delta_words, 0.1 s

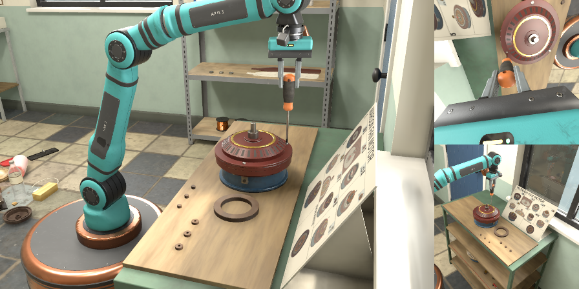R 182 337 1127, 0 100 0, -99 0 14, 31. Base. Camera 620, -1 41 91, 100 4 0

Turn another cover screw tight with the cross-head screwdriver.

R left 1 down 2 cw 32 close 31 B500500500
